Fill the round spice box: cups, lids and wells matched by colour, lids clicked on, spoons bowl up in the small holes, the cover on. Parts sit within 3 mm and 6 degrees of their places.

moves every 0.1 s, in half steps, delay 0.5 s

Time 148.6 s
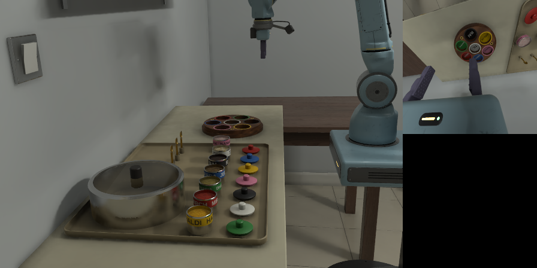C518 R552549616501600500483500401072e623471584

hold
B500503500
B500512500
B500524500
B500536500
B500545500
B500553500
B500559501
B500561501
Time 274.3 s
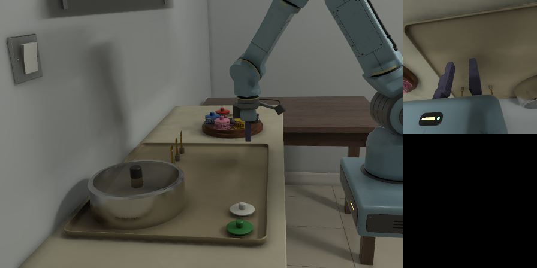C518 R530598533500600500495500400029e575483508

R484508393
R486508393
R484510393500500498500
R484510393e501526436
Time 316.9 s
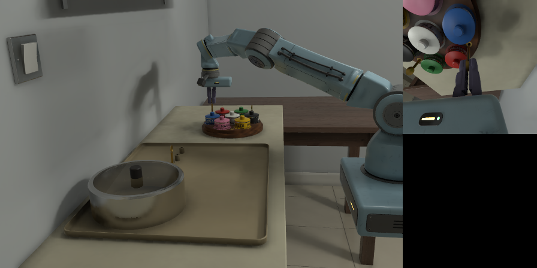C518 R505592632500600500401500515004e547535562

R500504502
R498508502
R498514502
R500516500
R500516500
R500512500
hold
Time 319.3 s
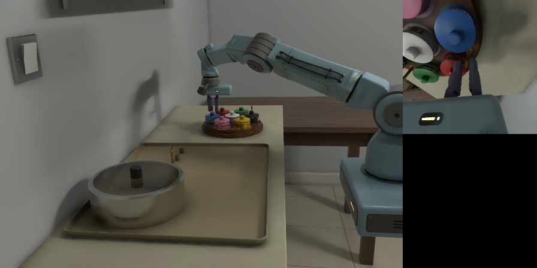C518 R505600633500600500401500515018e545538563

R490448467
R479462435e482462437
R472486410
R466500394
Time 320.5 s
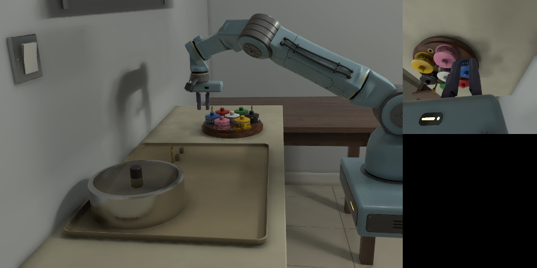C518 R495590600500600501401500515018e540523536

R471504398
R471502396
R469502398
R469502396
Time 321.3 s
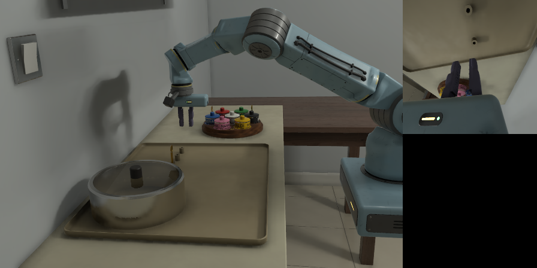C518 R482591555499600500401499515018e539519502

R489502457
R492502478
R495500492
hold
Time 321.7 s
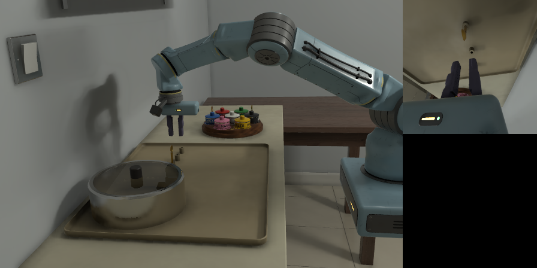C518 R475592534500600501401500515018e540521489

R500500498
hold
hold
hold
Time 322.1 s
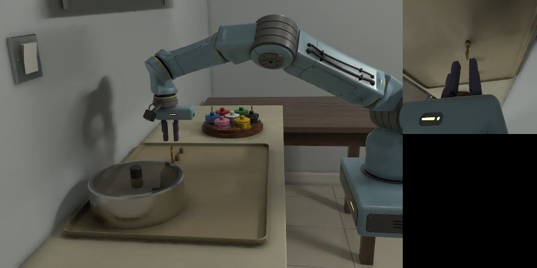C518 R473592526500600500401500515018e540523484

R500508506500500500503
R503516510
R503520508
R502520504
R502520502
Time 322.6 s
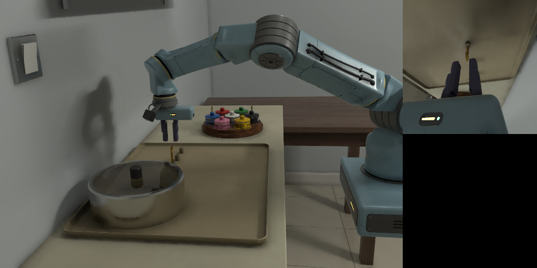C518 R473592526500600500401500515018e540523484

R502522502
R502520500
R502518500
R502512500
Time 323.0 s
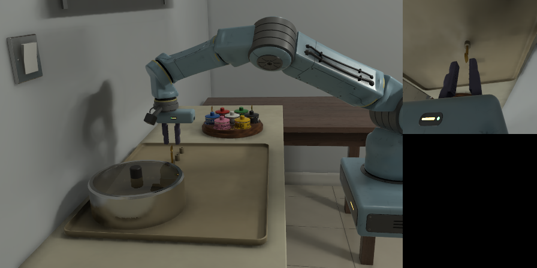C518 R473595527500600500401500515021e540524484

R500508500
hold
hold
hold
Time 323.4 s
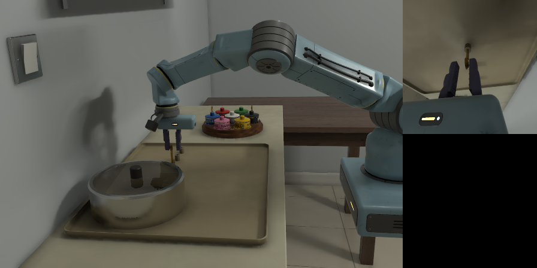C518 R474600527500600500401500515021e539526484

hold
hold
R500500500500500500479
hold
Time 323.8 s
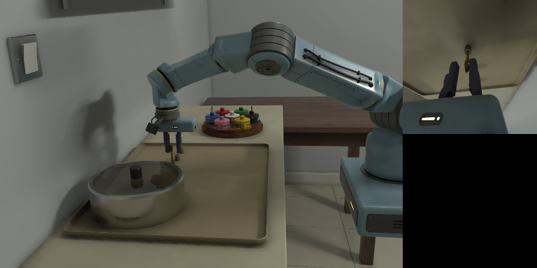C518 R474601528500600500401500515021e538526484

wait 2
R500500500
hold
R500494500
R500482500
R504464506
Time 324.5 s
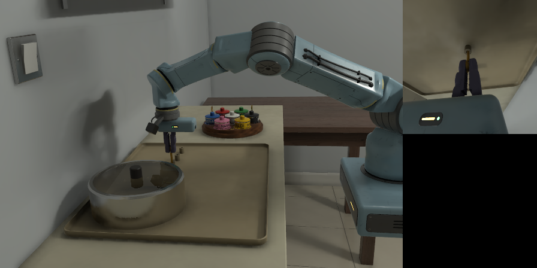C518 R474601528500600500401500515005e538526484

R511448517
R527452540
R547472569e514468525
R558490586e510472533
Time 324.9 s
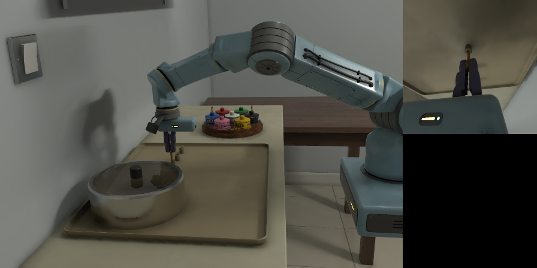C518 R474600527500600500401500515004e538526484

R560496588e509472539
R563496590500500500500e509474543
R563496590e509476547
R560496588e508480550
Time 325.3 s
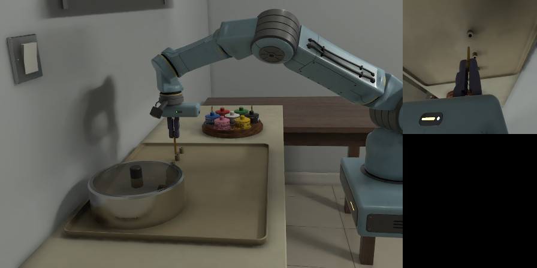C518 R478591534500600500401500515004e541520486

R563494590e508480552
R560496588
R560496588
R561498590
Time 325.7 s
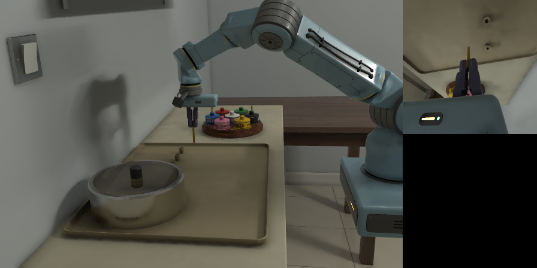C518 R491590553500600500401500515004e543514494

R560498588
R558502582
R551506573
R540512557e501508540
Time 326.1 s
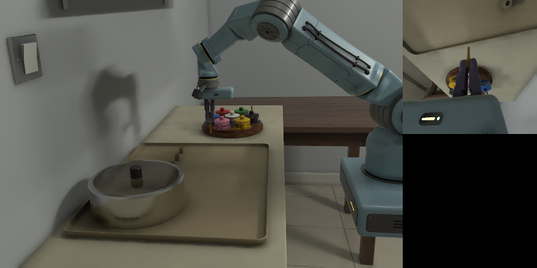C518 R504589572500600500401500515004e545510506

R525518538
R514516521
R505510510
R502504502502500502500
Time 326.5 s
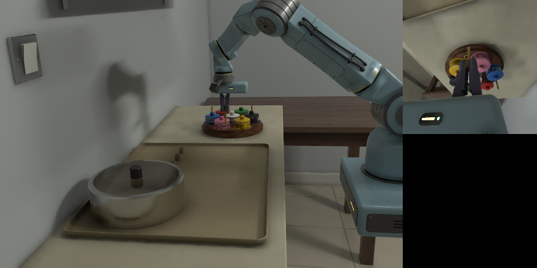C518 R517589591500600500401500515004e547508520

R500502498
R500500498500500500500
hold
hold
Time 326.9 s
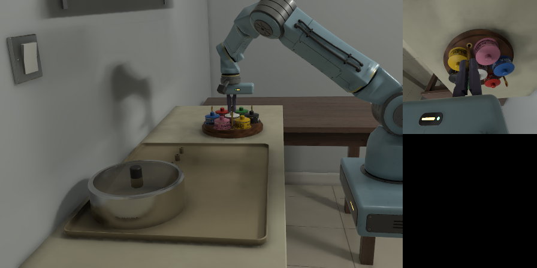C518 R522592598500600500401501515004e547509527

hold
R498504502
R498508504
R498512502
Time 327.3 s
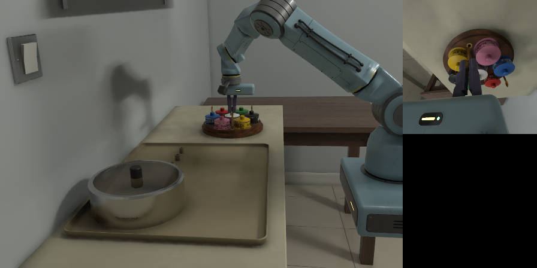C518 R522592598500600500401500515004e547509527

R500514500
R500514500
R500512500
R500506500
hold
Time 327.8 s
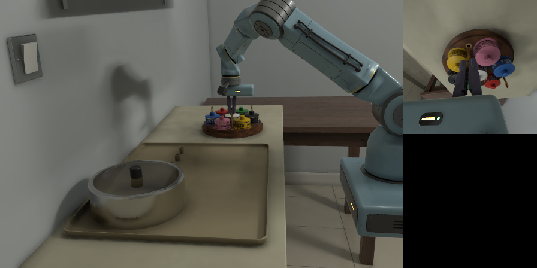C518 R522593599500600500401500515004e547510528

hold
R500508500
R500516500
R500518500
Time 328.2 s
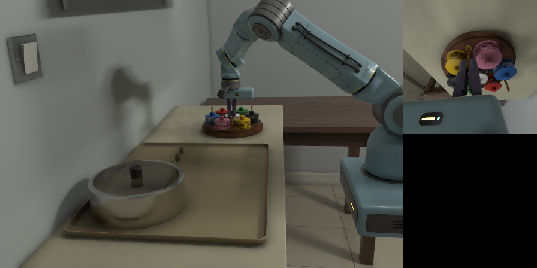C518 R522596599500600500401500515004e546511528

R500512500
R500506500
hold
hold
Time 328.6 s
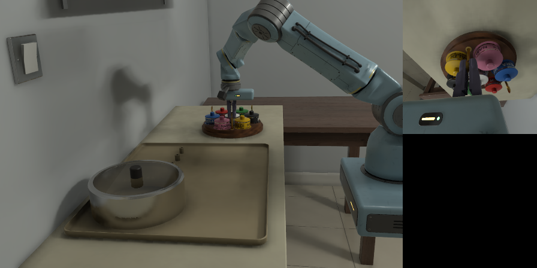C518 R522598599500600500401500515004e545512528

R500502500500500500512
hold
hold
hold
R498498500
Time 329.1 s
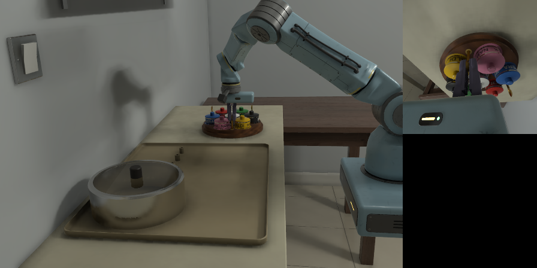C518 R522599599500600500401500515004e545513529

R496490500
R496476500
R500462500
R500460500
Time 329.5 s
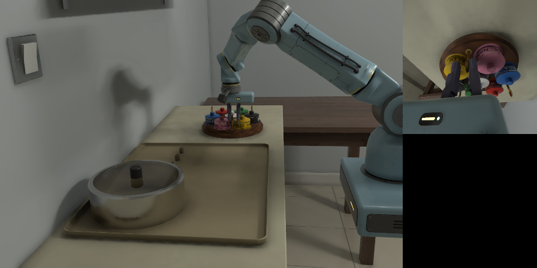C518 R522600599500600500401500515018e545513529

R500470500
R500486500
R500494502
hold
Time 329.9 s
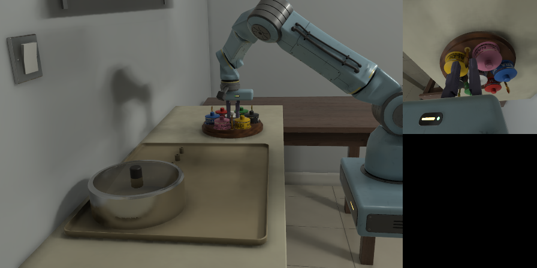C518 R521596599500600500401500515018e545512528

R500500500
hold
hold
R495500488500492500524
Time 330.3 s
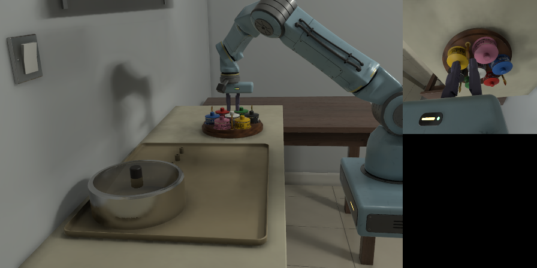C518 R522591599500600500401500515018e548509528

R488498473500484500500
R474496450500476500500e501490464
R465496428500472500500e502488448
R458496411500470500500
R453496403500468500500
R453496401500468500500
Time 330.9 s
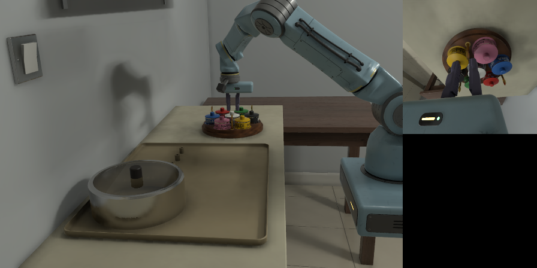C518 R521591598500600500401500513019e548508527

R453496401500470500500
R453494401500470500500
R451494399500468500500e506498443
R453494401500468500500e504500446
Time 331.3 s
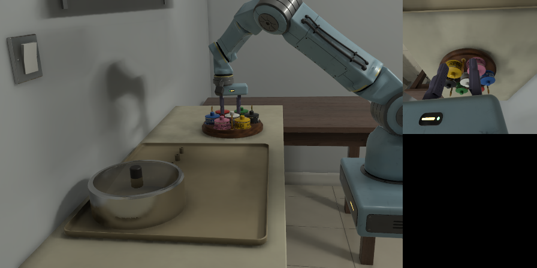C518 R514590583500600500400500493042e549506517

R453494401500470500500e505502452
R453496403500470500500e505504458
R451496401500468500500e503506460
R453494401500468500500e501508462
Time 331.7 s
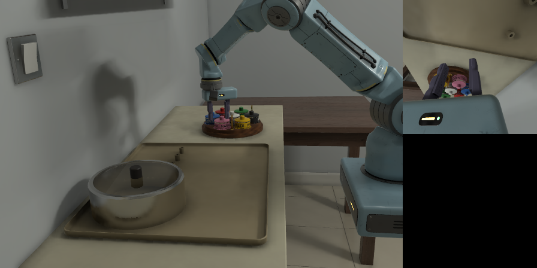C518 R504589562500600500405500470042e551503505

R453494403500470500500e499512464
R453494401498470500500e496516466
R451494401498470500500
R451496401500468502500
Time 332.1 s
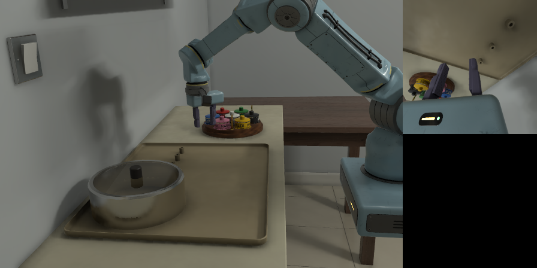C518 R493588540500600500414500448042e552503494

R453496401500468502500
R453494401500470500500
R453494403500470500500
R453496401500470500500
